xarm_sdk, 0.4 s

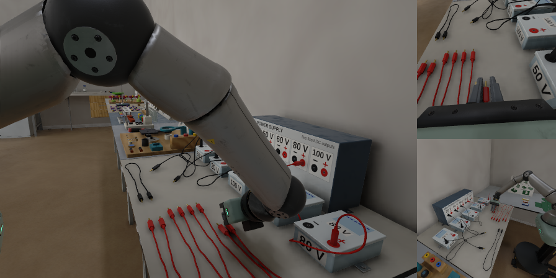R 602 -81 36, 13 78 -62, 99 -17 0, 14. Base. Camera 236 -508 375, 55 80 -25, 83 -56 3
arm.set_servo_cartesian([601.9, -81.3, 35.7, 179.7, -51.9, 80.5])
arm.set_gripper_position(106)
base.move(0.0, 0.0, 0.0)

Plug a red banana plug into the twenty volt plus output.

arm.set_servo_cartesian([601.9, -67.6, 20.6, 179.8, -51.9, 79.0])
